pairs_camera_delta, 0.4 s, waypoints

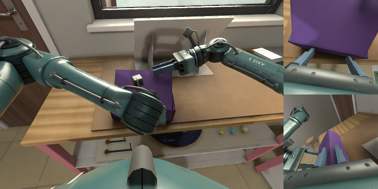R 53 -89 461, -94 27 20, 4 -51 86, 27. L 6 70 433, 2 17 98, 100 4 -2, 100. Base. Head 0 46. Camera 426, 0 -70 -72

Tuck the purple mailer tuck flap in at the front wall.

R: position x=+0 y=-2 z=+3 rotation rx=-0.2 ry=-0.1 rz=-0.3 grip=-1 | L: position x=+1 y=-6 z=+7 rotation rx=+0.1 ry=-0.1 rz=-0.4 | base forward=+0 left=+0 turn_left=+0.0 | head pan=+0.2 tilt=-0.2
